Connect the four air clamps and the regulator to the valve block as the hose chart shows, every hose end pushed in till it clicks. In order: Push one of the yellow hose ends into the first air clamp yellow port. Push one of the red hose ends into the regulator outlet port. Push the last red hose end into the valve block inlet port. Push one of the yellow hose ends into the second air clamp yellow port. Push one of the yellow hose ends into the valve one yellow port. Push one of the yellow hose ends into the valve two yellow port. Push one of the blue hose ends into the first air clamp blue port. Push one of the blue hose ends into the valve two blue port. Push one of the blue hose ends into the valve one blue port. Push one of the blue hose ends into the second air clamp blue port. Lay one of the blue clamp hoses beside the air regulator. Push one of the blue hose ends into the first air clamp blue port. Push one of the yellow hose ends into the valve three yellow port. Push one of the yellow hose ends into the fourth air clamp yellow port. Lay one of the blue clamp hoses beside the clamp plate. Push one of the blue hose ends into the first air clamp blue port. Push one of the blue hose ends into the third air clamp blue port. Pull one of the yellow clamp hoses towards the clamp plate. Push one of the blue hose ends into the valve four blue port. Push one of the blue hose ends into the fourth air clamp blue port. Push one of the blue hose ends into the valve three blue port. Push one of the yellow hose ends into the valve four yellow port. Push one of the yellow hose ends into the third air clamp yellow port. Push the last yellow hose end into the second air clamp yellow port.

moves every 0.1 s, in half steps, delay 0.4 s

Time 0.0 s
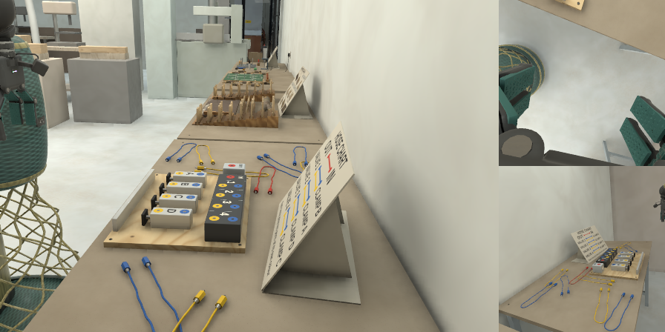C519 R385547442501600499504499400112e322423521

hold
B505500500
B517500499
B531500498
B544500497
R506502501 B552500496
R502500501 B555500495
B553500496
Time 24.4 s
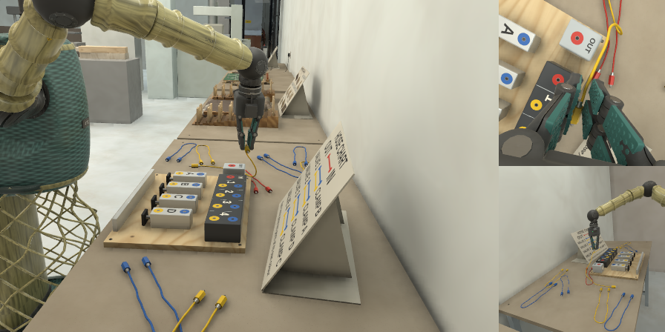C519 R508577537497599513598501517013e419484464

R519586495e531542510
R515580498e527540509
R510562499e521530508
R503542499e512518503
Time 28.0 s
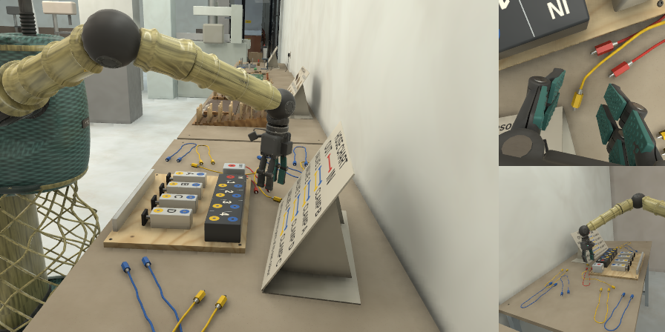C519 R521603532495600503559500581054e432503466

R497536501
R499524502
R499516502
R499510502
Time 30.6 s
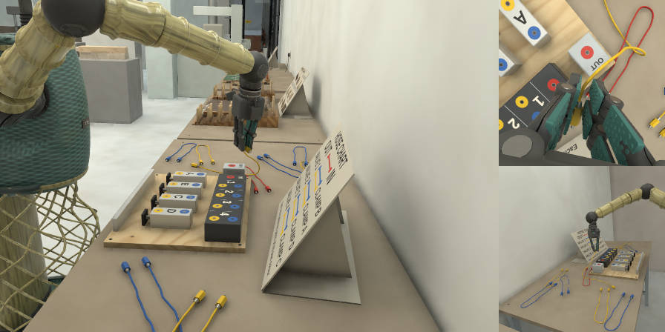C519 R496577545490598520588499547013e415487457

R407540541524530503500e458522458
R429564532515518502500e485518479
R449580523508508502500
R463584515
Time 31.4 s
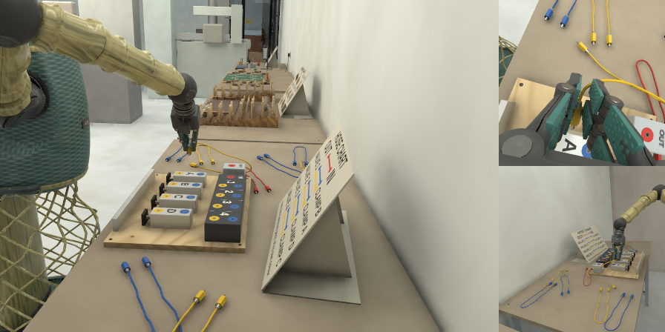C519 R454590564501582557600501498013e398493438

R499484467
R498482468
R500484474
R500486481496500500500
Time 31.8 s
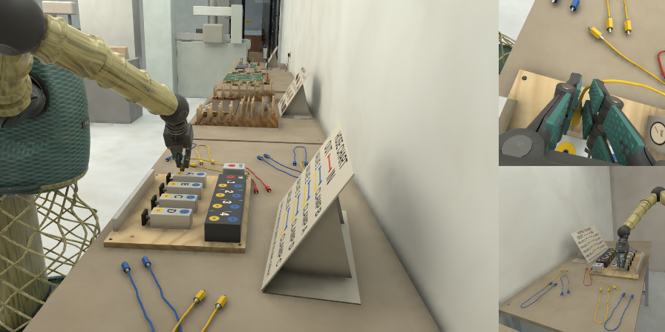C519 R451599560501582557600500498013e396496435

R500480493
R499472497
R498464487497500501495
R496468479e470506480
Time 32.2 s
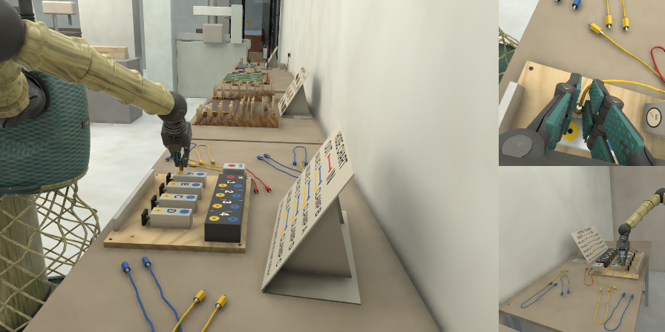C519 R450595554501582558600500498012e390499430

R497486482
R498506487
hold
hold
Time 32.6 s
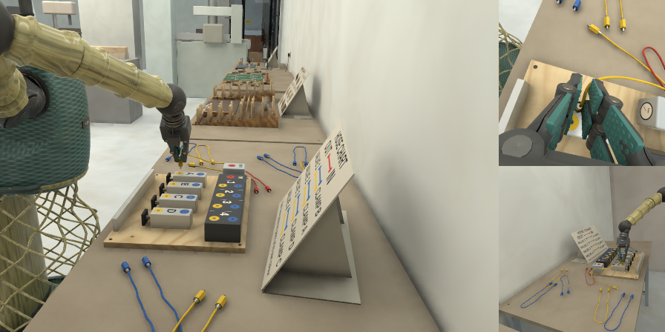C519 R450590552501583556600500498012e386497428

hold
R500500500
hold
hold
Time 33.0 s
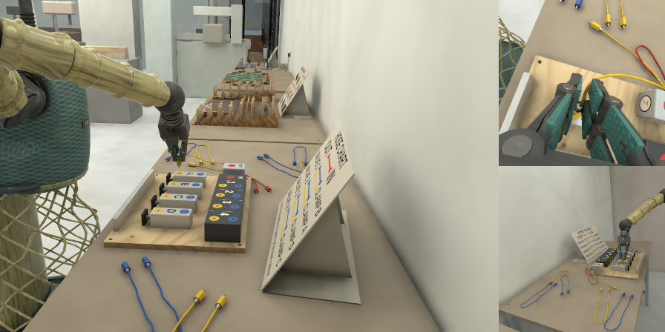C519 R450589549501583556600500498012e383500426

hold
hold
hold
hold
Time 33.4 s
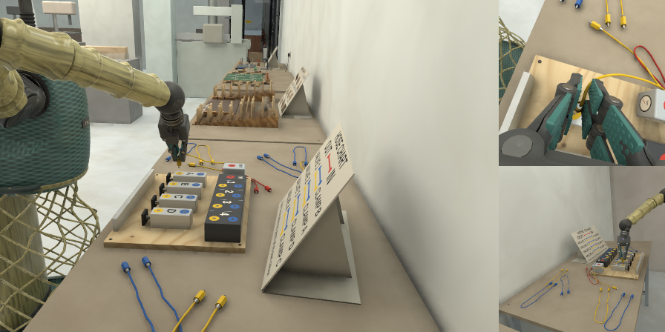C519 R450589549501583556600500498012e383500426

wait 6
R500506496507500500500
R502512489514500499500
R501514487514500499500
R500514493510500499500
R500514500
R501514503
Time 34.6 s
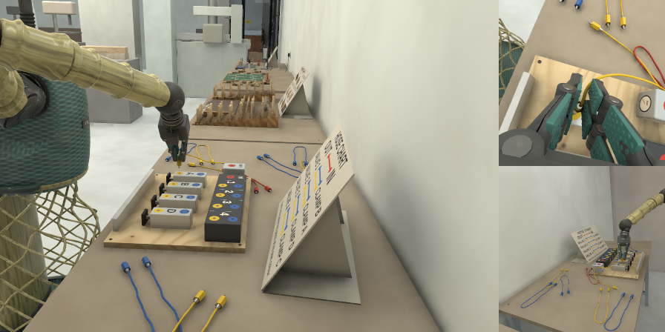C519 R450590549501581559600500498012e381504423

R499516502497500501500
R500520504495500501500
R500524504493500500500
R500528504
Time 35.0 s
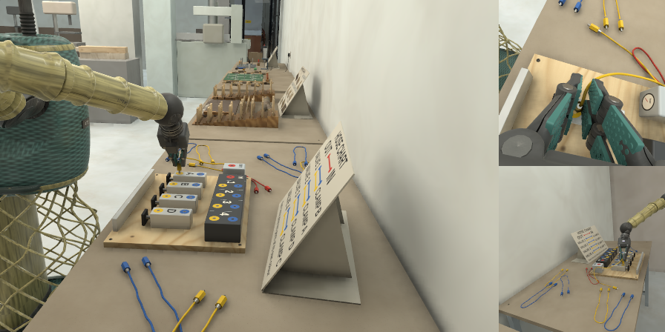C519 R450593547501577564600500498012e380509420

R499520497506500501500
R499518495515500502500
R499512497509500501500
R499506502497500501500
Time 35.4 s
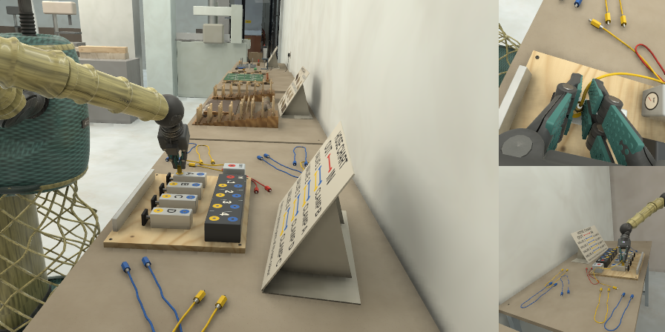C519 R450595547502579561600500498012e382507422

R500502504492500502500
R500498504493500500500
hold
hold
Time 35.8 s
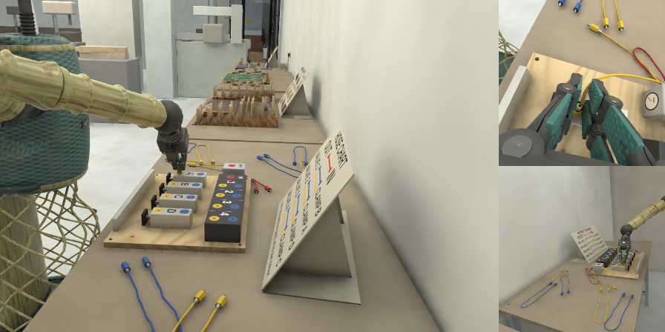C519 R450595546502574567600500498012e379513419

R499494502
hold
R500492500
hold
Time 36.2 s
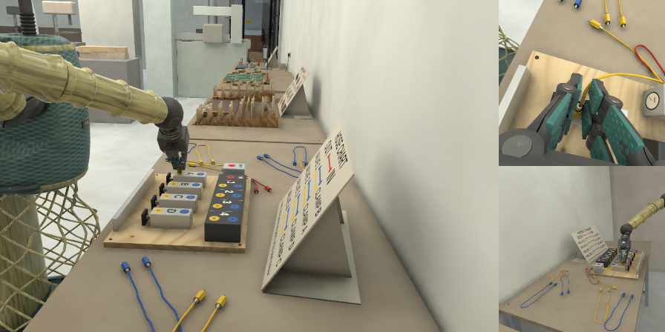C519 R450595547502577564600500498012e381509421

hold
hold
R499506502
R499516502
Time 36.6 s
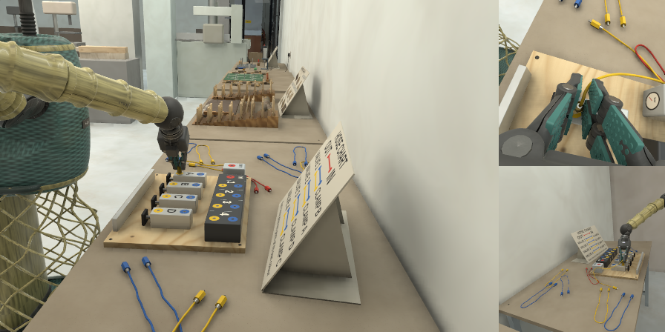C519 R450595547501577563600500498012e381509421

R500520500
hold
R500510500
R499504502499500502513
R499502502
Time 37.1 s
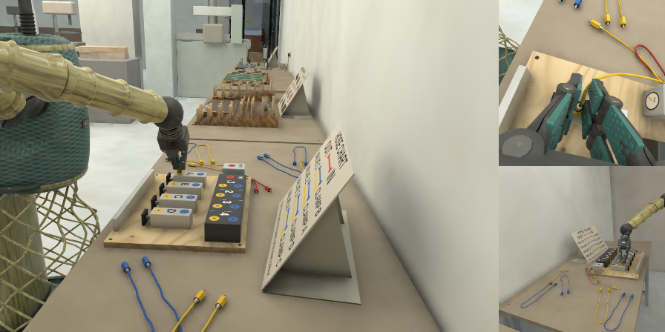C519 R450595547502577563600500498012e381509421

hold
hold
R500498500498500499505
R501486491e484508488
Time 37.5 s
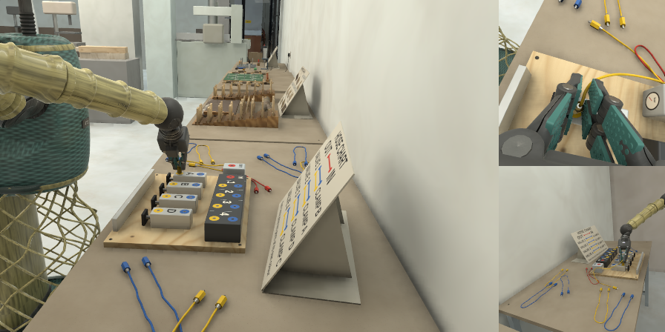C519 R450595547501577564600500498015e381509421

R499468478e472514485
R503446460497500501500
R513428452493500500500
R539410467480500502500
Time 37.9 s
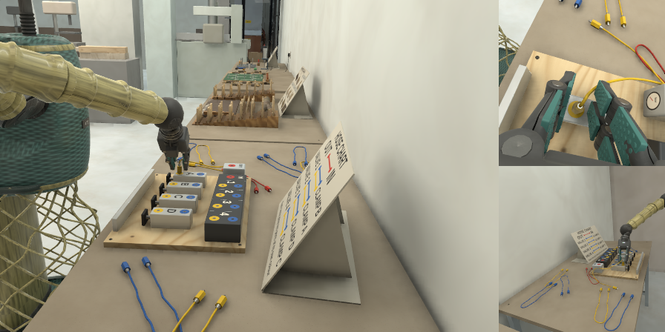C519 R450595547501577563600500498030e381509421

R567400490467500501500e542398558
R594406508461498502500e574386583
R607424516461498502500e585392599
R621448513464500501500e592406610
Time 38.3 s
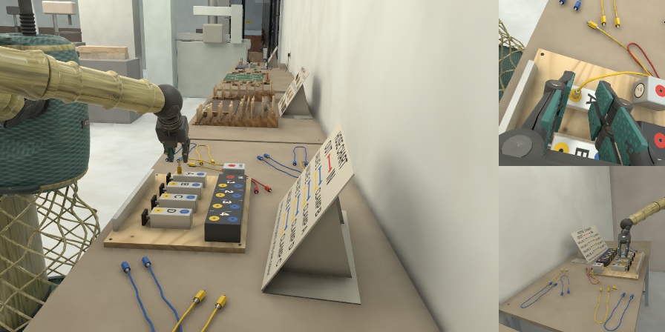C519 R451585539502579562600500497030e372510417

R634470507468500499500e597426613
R642488505472500499500e602450614
R643500508474500500500e602470614
R639512510475502499500e598488612
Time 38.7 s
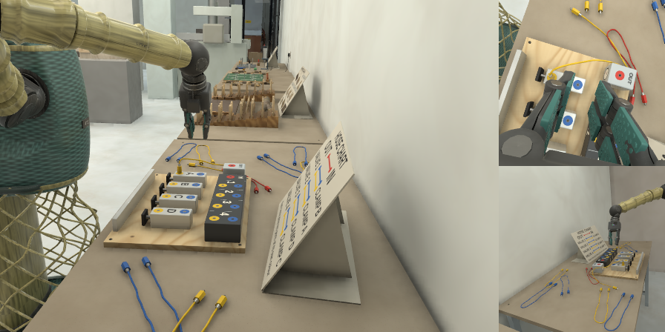C519 R469565538500592540600501498030e385488433

R631524508476502497500e592502606
R600552505482500498500
R566580503489500498500
R537594501495500497500
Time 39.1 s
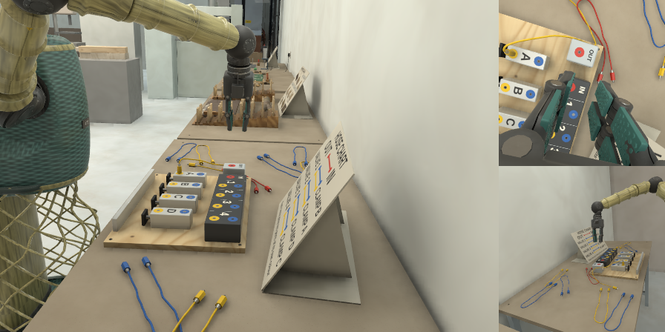C519 R499561539499598520600502498030e406477456

R518594502498500496500
R509596501e528538503
R507594504499500497524e529542502
R494582513
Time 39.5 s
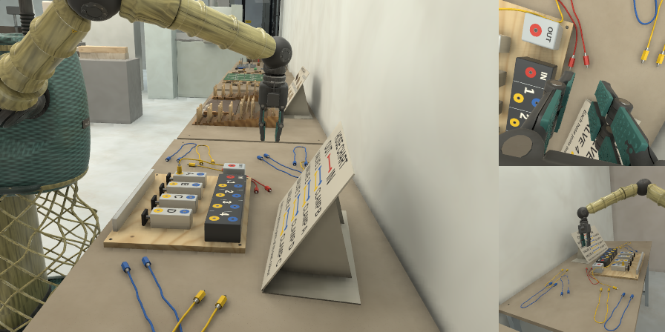C519 R520572540498600508600502497030e423481474

R479566527
R461542542
R451522550
R459508540
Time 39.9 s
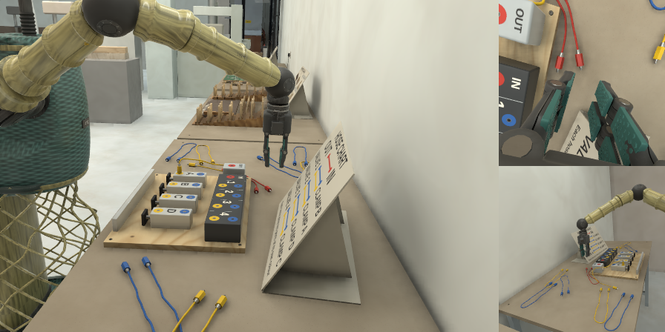C519 R524594540500600506600501498035e431490476

R472504527
R485504512
hold
hold
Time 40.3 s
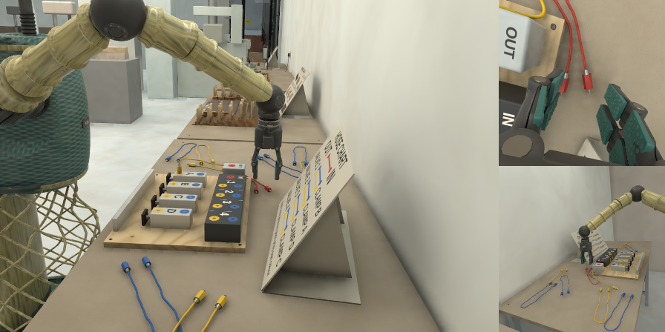C519 R516602548500600506600500497054e432489479

hold
hold
R501498503
hold
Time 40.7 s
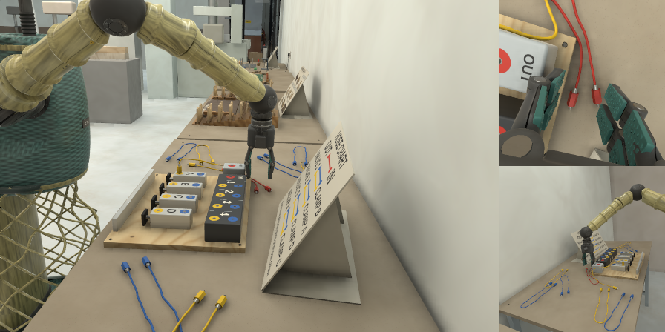C519 R513603551500600506600500497054e432488480

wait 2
R501510498502500501468e502514489
R499522497504498500500
R499536495507498500500
R500540496509500501500
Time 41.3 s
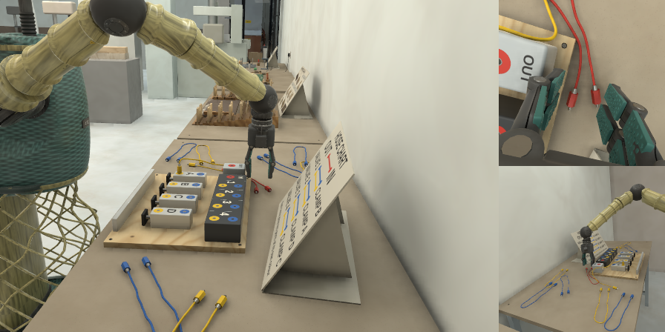C519 R513603552500600507600500497054e432488480

R499534497
R500526500503500499500
R500518500
R500520500501500498485
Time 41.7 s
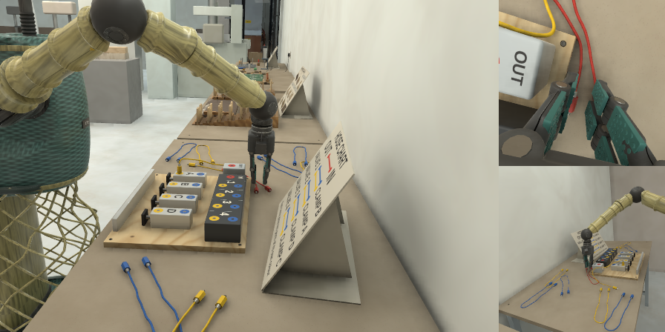C519 R513609551500599510600500498022e432491478

R501516498
R498514499
R496510500
hold
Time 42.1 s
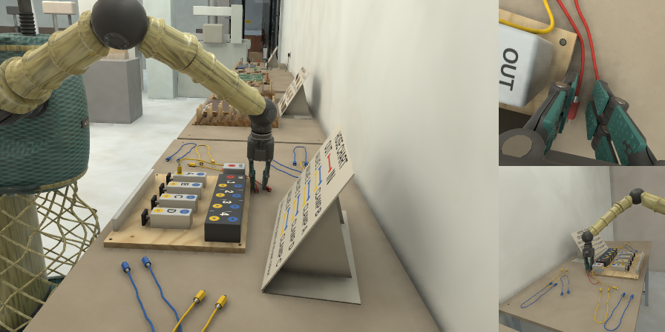C519 R512612551499599512600501498023e434495477

R495510501502500501495
hold
hold
R496492500
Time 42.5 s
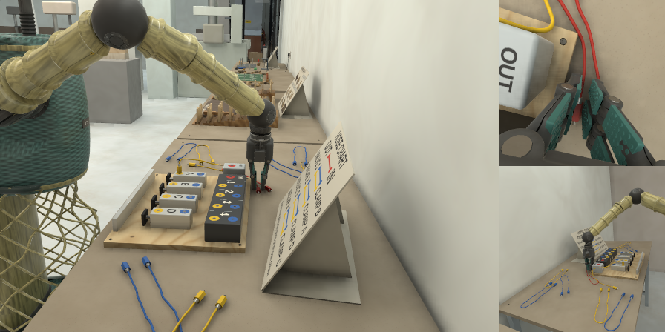C519 R512613551500599512600500498013e433494477

R499474497e492496490
R515472491e495502490
R533480480500500500500e503510495
R540500477
R535514481
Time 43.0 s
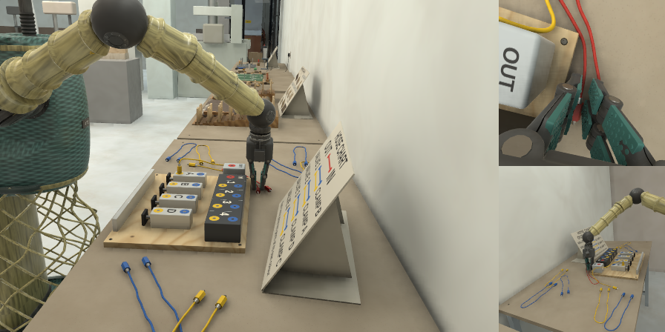C519 R512611550500599512600500498008e432493475

R521520489
R507522497
R499514502
hold
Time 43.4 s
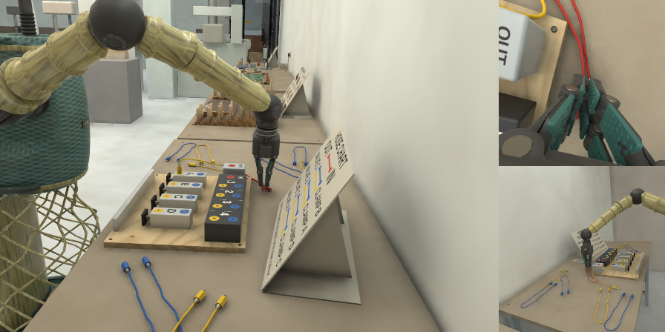C519 R517609547500599512600500498007e433495475

hold
R500508500500500500523
hold
hold
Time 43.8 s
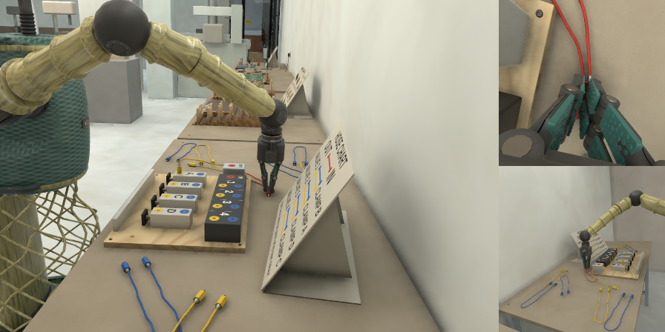C519 R520612545500599512600500498007e435498476

R500510500
hold
hold
R497502501
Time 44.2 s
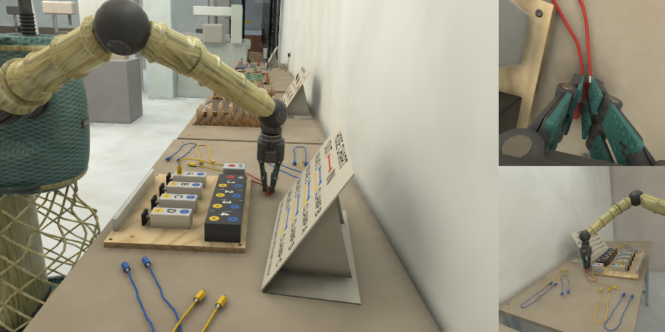C519 R520611545500599512600500498020e435497476

R499494502499500502500
R499478502495500501500
R499458502493500500500
R499454502493500500524e492476509
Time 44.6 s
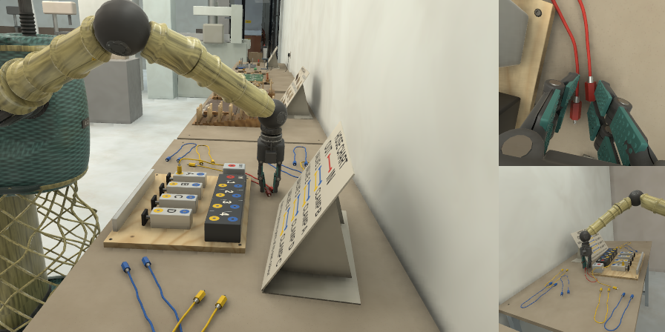C519 R520612545501599512600499498029e435498476

R499466502495500501500
R500482500
R500494500497500501500
R499498502
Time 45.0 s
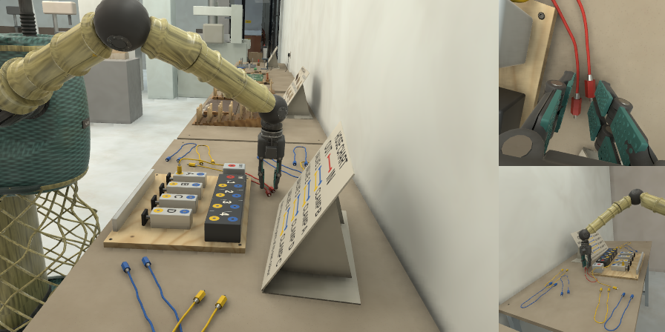C519 R520607545500600509600500498030e434494477

hold
hold
hold
hold
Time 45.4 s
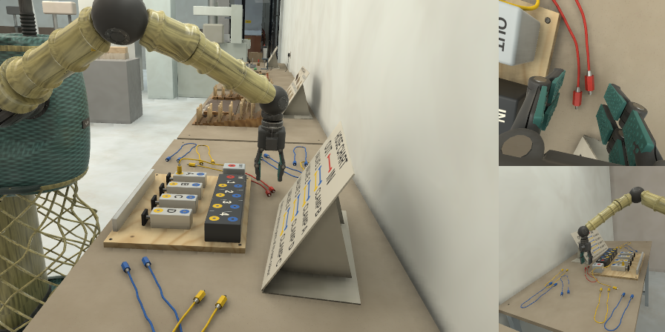C519 R520603545500600506600500498054e433492479

hold
R502512501500496500482
R502524501500494500500
R502536501500494500500
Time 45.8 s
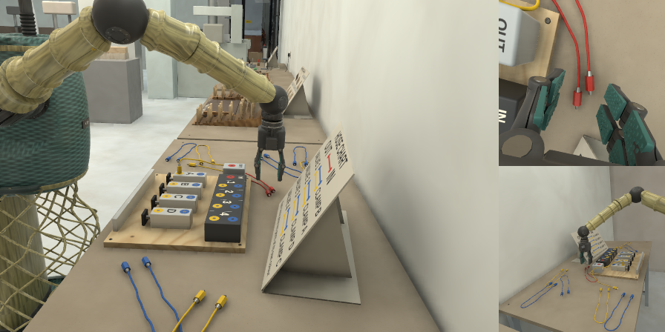C519 R520603545500600506600500498054e433492479

R503542499500492500500
R502536501
R500526500
R500516500
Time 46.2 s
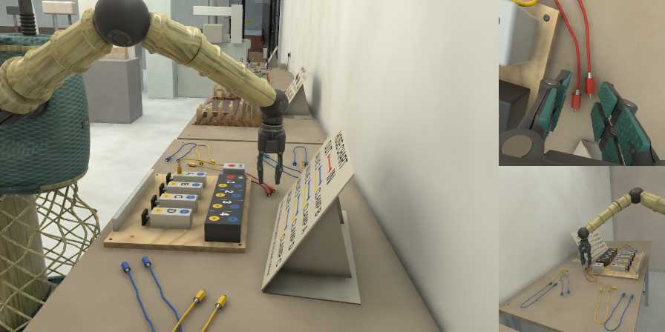C519 R520606546500600506600500501035e434493479

R499510502501500498472
R497506501
R496502500500500500500
Re500504496
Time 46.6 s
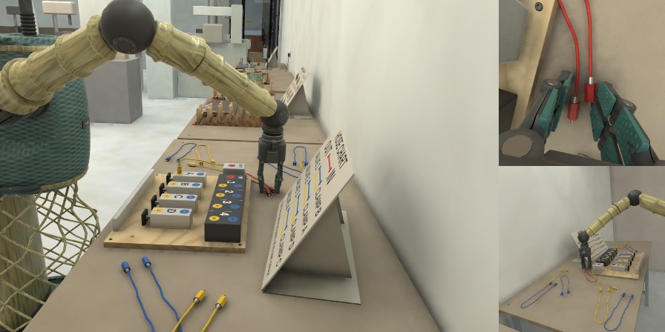C519 R521613545499600506600501504036e436497480

R497500501
hold
hold
hold
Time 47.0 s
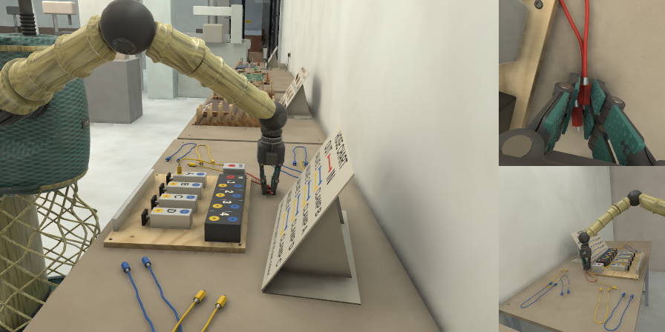C519 R520614545500600506600500504016e436497480

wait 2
R500484500
R505472496
R516478482
R525498471
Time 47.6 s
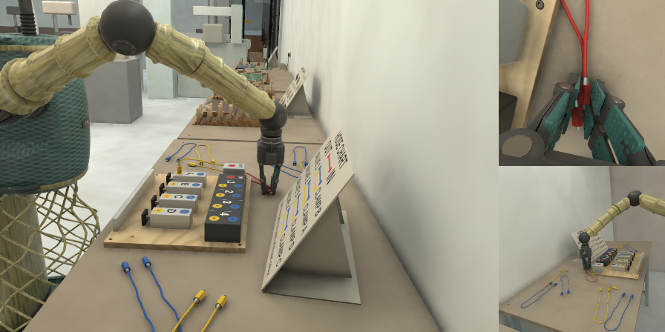C519 R520614545500600506600500504016e436498479

R521516478
R508524491
R500516500
hold
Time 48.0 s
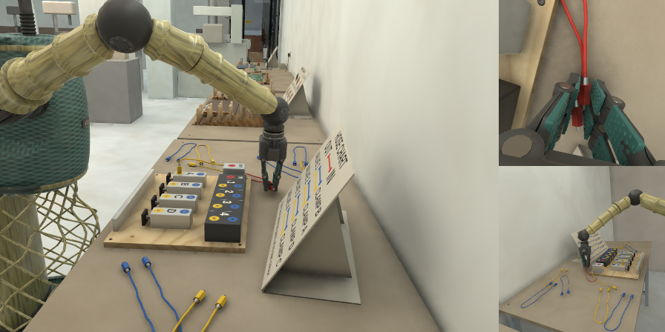C519 R522610543500600506600500504016e435496478

hold
hold
R499500502500500500514
hold
